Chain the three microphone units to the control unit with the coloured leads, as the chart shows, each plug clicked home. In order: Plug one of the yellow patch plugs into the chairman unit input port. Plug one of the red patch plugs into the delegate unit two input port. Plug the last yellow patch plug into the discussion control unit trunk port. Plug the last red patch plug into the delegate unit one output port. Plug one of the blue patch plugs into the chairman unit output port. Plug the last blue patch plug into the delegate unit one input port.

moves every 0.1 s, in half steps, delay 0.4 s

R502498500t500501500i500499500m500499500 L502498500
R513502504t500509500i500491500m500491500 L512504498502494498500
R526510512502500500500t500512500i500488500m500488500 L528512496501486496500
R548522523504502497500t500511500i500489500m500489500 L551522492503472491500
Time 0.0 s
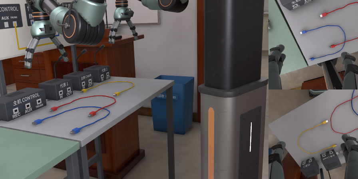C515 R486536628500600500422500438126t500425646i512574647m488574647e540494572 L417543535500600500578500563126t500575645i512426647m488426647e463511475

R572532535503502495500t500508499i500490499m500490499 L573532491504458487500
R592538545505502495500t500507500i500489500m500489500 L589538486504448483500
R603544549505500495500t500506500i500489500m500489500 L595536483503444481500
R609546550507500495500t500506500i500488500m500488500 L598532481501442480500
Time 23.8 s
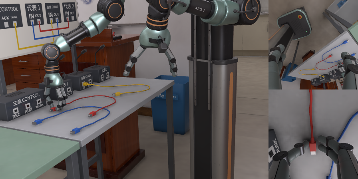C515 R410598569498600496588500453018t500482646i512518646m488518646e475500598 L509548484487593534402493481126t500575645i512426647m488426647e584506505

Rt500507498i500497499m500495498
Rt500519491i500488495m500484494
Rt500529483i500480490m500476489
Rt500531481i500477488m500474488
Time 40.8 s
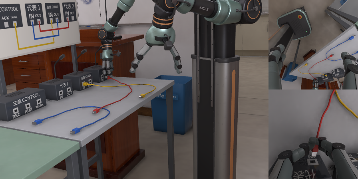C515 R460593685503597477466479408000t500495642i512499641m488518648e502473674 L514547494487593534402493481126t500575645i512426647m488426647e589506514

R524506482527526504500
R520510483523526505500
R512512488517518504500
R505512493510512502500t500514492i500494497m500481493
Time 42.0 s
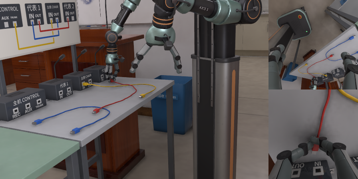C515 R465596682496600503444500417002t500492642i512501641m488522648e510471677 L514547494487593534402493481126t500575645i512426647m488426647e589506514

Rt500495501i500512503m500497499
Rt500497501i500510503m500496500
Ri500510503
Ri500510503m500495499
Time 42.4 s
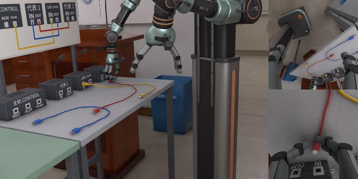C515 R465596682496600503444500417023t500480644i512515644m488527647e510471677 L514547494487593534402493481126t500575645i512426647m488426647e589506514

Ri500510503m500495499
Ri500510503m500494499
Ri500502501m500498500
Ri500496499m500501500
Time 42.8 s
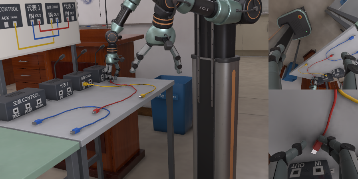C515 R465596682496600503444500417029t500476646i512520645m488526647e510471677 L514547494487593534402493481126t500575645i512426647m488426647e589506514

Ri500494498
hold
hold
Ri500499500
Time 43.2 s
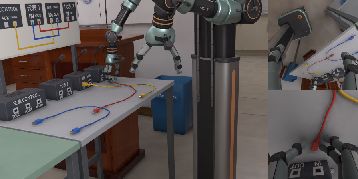C515 R465597682496600503444500417031t500476646i512528648m488521646e510471677 L514547494487593534402493481126t500575645i512426647m488426647e589506514

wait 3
R500496498500508500500
R497498496500518500500
R495498495500530500500
R495500495500540500500
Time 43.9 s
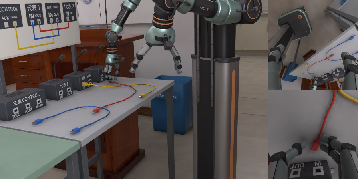C515 R465596682496600503444500417029t500476646i512523647m488523646e510471677 L514547494487593534402493481126t500575645i512426647m488426647e589506514

R495502495500538500500
R497504496500530500500
R497504496500520500500
R499506496500512500500
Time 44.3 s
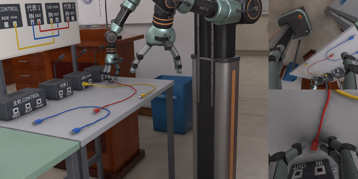C515 R464596681497600503431500427029t500476646i512523647m488523646e510472676 L514547494487593534402493481126t500575645i512426647m488426647e589506514

R500504498500506500500
hold
hold
R502502502t500505500i500497500m500496500
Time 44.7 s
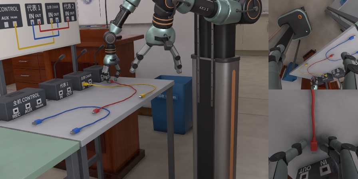C515 R463598680498600504418500442029t500476646i512523647m488523646e509474675 L514547494487593534402493481126t500575645i512426647m488426647e589506514

Ri500496500m500495500
R502504502t500506500
Rt500506500i500496500m500495500
Ri500496501m500495500
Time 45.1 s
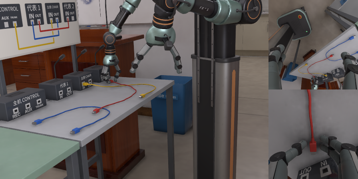C515 R463598680498600504417500444029t500476646i512523646m488523646e509474675 L514547494487593534402493481126t500575645i512426647m488426647e589506514

Rt500506500m500495500
R498504498t500506499i500496500m500495500
Rt500506500i500495500m500495500
Rt500500499m500500499
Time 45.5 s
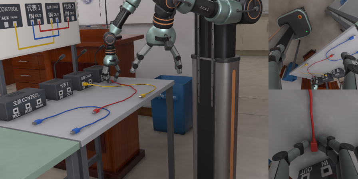C515 R464598681498600504417501444018t500482646i512518646m488516647e509474675 L515548494487593534402493481126t500575645i512426647m488426647e589506514

Ri500496500m500500499
Ri500495500
hold
Rt500499500
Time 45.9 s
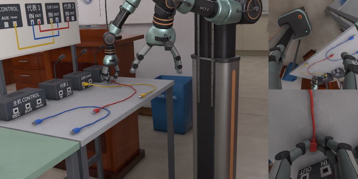C515 R463598680498600504417501444011t500486646i512514646m488515647e509474675 L515548493487593534402493481126t500575645i512426647m488426647e589506514

R502500502i500501500
R503492506500494502500t500512495i500493497m500491497
R501480506496484503500t500524488i500484492m500482492
R495472509492468503500t500530483i500477488m500476488
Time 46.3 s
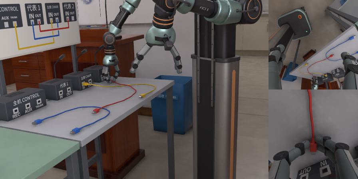C515 R463598680498600504417500444012t500483645i512510646m488515646e509474675 L514548493487593534402493481126t500575645i512426647m488426647e589506514

R491472509489454506500
R490478512487448506500m500477489
R492486511488452504500
R493492507490462502500
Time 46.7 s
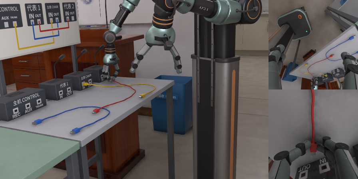C515 R463596681496600502422498438008t500487644i512510646m488513646e509472676 L514547494487593534402493481126t500575645i512426647m488426647e589506514

R497494505494474501500
hold
R502498500500496500500
R502498500
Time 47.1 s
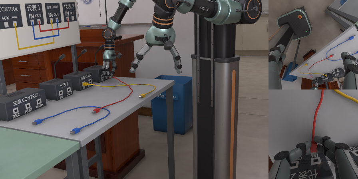C515 R461592683495599491448490415007t500487643i512510645m488513646e507467679 L514547494487593534402493481126t500575645i512426647m488426647e589506514

hold
hold
R498500502498498502500
R495500505497494505500
R493498505497494505500
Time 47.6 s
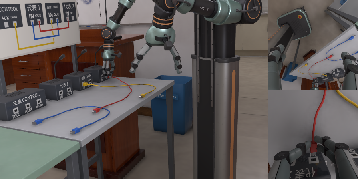C515 R460592684495599489455488411007t500487643i512510645m488513646e506468679 L514547494487593534402493481126t500575645i512426647m488426647e589506514

R492498503496496503500
R492498503
R494498503
R492498503
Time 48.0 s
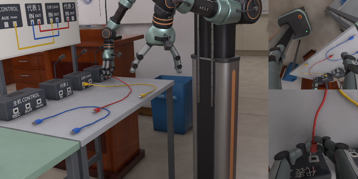C515 R459592685494599487458486410007t500487643i512510645m488513646e506468678 L514547494487593534402493481126t500575645i512426647m488426647e589506514

R491498505
R493498505
R492498503
R490498503
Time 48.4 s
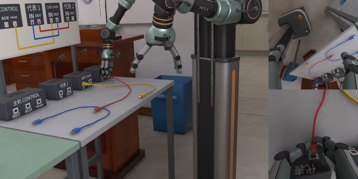C515 R458592686494599486459484410007t500487643i512510645m488513646e505469677 L514547494487593534402493481126t500575645i512426647m488426647e589506514

R489498506
R485498508
R485498506
R483498507
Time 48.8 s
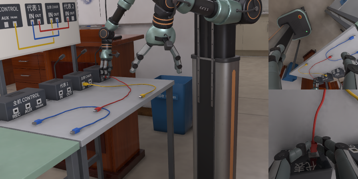C515 R456592687494599486459484410007t500487643i512510645m488514646e503471676 L514547494487593534402493481126t500575645i512426647m488426647e589506514

R481498509
R477498512
R476498512
hold
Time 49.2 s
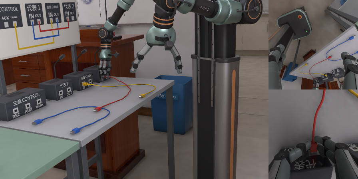C515 R455592687494599485459484410007t500488643i512510645m488514646e502472675 L515547493487593534402493481126t500575645i512426647m488426647e589506514

hold
hold
hold
R489498506
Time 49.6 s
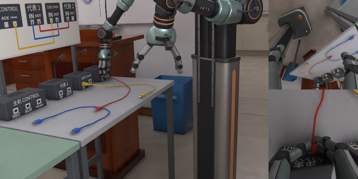C515 R454592688495599485459484410007t500488643i512510646m488514646e501473675 L515547493487593534402493481126t500575645i512426647m488426647e589506514

R494498503
R500498500
R504498497
R507498495
R509498495
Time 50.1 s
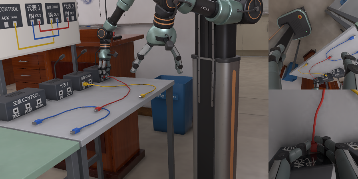C515 R454592688494599485459484410007t500488643i512510646m488514646e501473675 L515547493487593534402493481126t500575645i512426647m488426647e589506514

R509498495
hold
hold
R506498497t500523487i500481490m500479490
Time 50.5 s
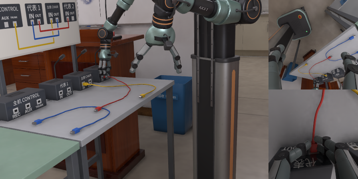C515 R454592688493599486459485410007t500488643i512510646m488514646e502471676 L514547494487593534402493481126t500575645i512426647m488426647e589506514

R504498497t500511495i500493496m500490496
R502498500t500495501i500507500m500503500
Rt500490502i500512501m500508500
R502498500t500488502i500513501m500509500
R502496498i500509501
